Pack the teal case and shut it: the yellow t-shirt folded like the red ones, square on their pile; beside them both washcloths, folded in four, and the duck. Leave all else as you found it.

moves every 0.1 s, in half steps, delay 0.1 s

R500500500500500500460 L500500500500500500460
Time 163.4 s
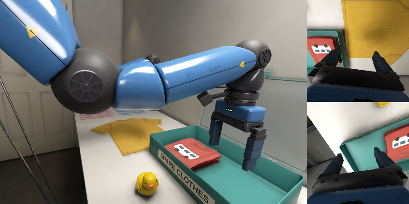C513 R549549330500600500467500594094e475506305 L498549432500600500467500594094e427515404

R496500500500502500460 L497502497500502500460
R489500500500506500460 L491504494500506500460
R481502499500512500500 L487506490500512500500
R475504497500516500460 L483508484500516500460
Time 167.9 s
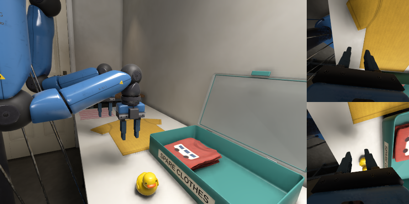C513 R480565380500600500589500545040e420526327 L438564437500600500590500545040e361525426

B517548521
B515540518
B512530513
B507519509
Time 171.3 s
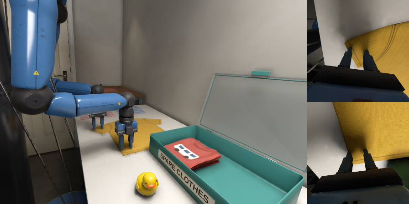C513 R472594406500600500586500550035e414525352 L420594456500600500587500550035e341522454

R500500500 L500500500
R500502500 L500502500
R500504500
R500504500 L500502500
R500504500
R500504500
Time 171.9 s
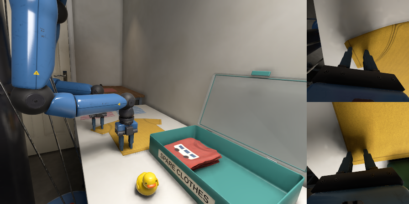C513 R472595406500600500586500550035e414525352 L420595456500600500587500550035e341522454

R500504500 L500502500
R500504500
R500504500 L500502500
R500504500
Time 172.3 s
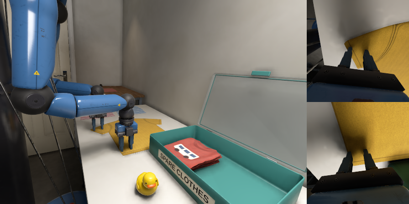C513 R472596406500600500586500550035e414525352 L420595456500600500587500550035e341522454

R500504500 L500502500
hold
R498504499 L502502501
hold
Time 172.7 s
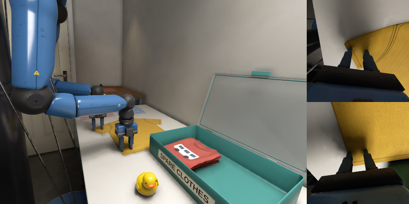C513 R472596406501600500586499550035e414525352 L420595456500600500587500550035e342522454

L500500500
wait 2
L500500500
L500502500
L500504500
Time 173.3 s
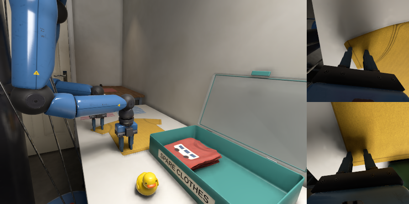C513 R472596406501600500586499550035e414525352 L420596456500600500587500550035e342522454

hold
hold
L500502500
hold
L500502500
L500504500
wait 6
R502504501499500502497 L502504501500500500497
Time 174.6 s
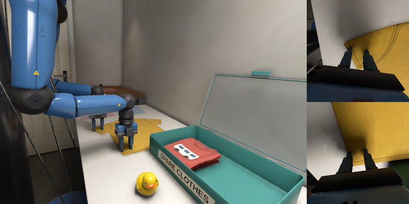C513 R472596406501600500586499550035e414525352 L420596456500600500587500550035e342522454

R504506501 L506504502
R506506502 L507502505
R507504503 L507504505500500500508
R507504503500500500497 L509504506500500500497
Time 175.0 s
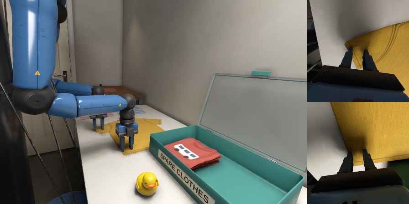C513 R473596407500600500586500550032e415525353 L421596457500600500587500550032e343522454

R507506505 L509504506
R507506505499500502497 L509504506
R509504504 L509504506500500500497
R507506503500500500497 L507504503
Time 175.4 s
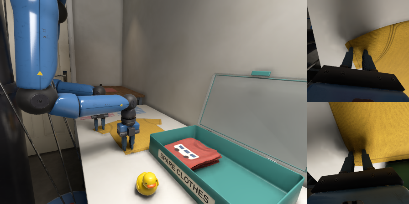C513 R474596408500600500586500550026e416526354 L422596458500600500587500550026e344523453

L504504501500500500497
R500506500500500500497
L502504501500500500497
R500506500499502502497
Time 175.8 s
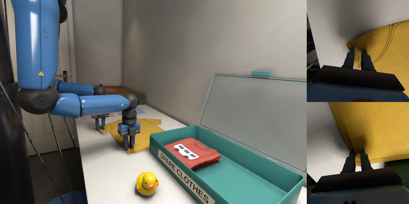C513 R475596408500600500586500550020e416526355 L423596458500600500587500550021e345523453

L500504500500500500497
R501506498500500500497
L500504500502500501497
R499506497500500500497
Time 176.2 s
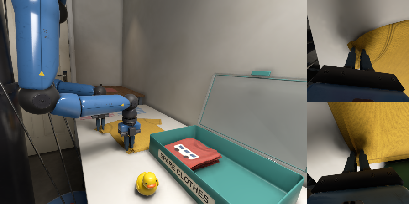C513 R475596408500600500587500550015e417526355 L423596458500600500587500550015e345523453

L499504502500500500497
R499506497499500502497
L500504500500500500497
R498506499499500502497
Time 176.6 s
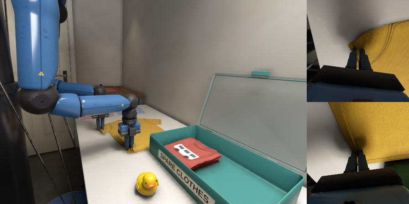C513 R475596408500600501587500550010e416526355 L423596458500600500587500550010e345523453

L500504500500500500497
hold
hold
hold
R499506497500500500490
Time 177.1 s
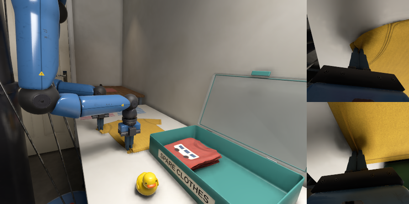C513 R475596408500600500587500550006e417526355 L423596458500600500587500550005e345523453

hold
hold
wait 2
R500502500497502501500 L501496503
R500500500 L503486503500498500500
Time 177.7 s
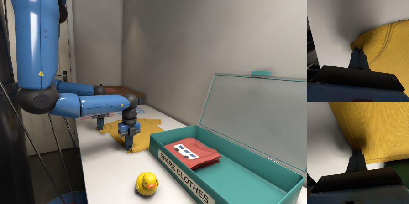C513 R475596408500600501587500550004e416526355 L423596458500600500587500550005e345523453

R502494501 L509474506
R504488501 L512462507
R506484502 L518454509
R506482502 L522452511
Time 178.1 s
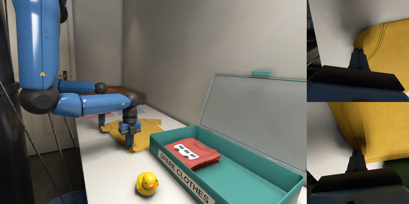C513 R475594408500600500587500550004e417526355 L425589459500600500586500550005e345523453

R507484503 L524454514
R509484504 L526456515
R509484506 L528460516
R509486506 L531462519
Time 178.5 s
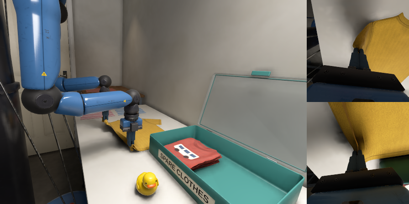C513 R477591409500600500587500550004e418526356 L431579462500600500586500550005e350524452

R509488506 L535466521499500502500
R510490506497500501500 L537470521
R512492507496500505500 L537476521499500504500
R512492507497500507500 L537480521498500506500
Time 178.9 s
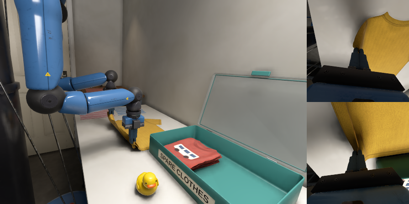C513 R479588411499600499587501550004e420526358 L438572467499600499586501550005e360526453

R511494504497500507500 L537486521497500507500
R509494506495500507500 L533490520497500507500
R507498505496500505500 L524494514497500507500
R506498502499500504500 L518496509
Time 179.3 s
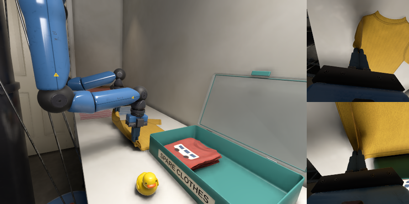C513 R482587412494600496587507549004e424526362 L446569471494600497586507550005e372526455

R502500501499500504500 L509498506499500502500
R500500500
hold
hold
hold
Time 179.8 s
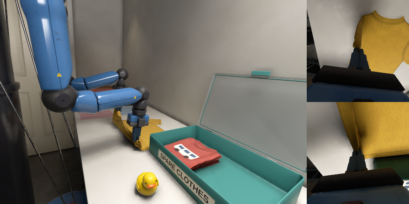C513 R482587412492600495587509549004e426526363 L448569472492600496586509550005e376526456

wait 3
R502494501499498504500 L506498502498500499500
R504490501497498507500 L513496505
R507494505494500509500 L522498511496502505500
R509500506493500512500 L530502516494502510500
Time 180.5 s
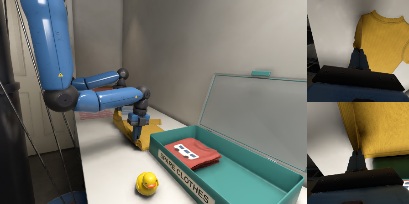C513 R482586412490599494586512550004e428526365 L449569473493600495586509550005e377526457

R510502506491500516500 L535510521493500512500
R510502506491500518500 L539516522492500514500
R510504506489500517500 L539520522491500516500
R509504506490500515500 L535522521491500516500
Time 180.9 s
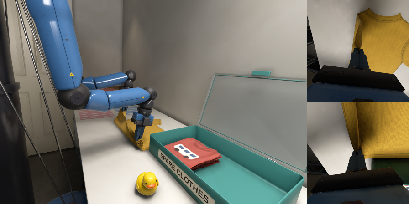C513 R485586414479597488584524549004e435525370 L456571477483598490585520549005e390524461

R509506506491500516500 L531524519491500516500
R509508504491500516500 L530528516490500515500
R509510504492500514500 L528534516490500513500
R507510505493500512500 L526538515493500512500
